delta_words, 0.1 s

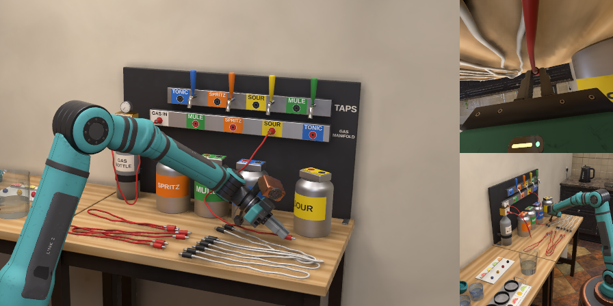R 180 675 1717, 76 57 -31, 39 -1 92, 14. Camera 1493, 1 24 97, 100 -3 0

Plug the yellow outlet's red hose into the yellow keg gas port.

R right 4 up 46 away 6 tipaway 6 cw 4 tipleft 3 close 14
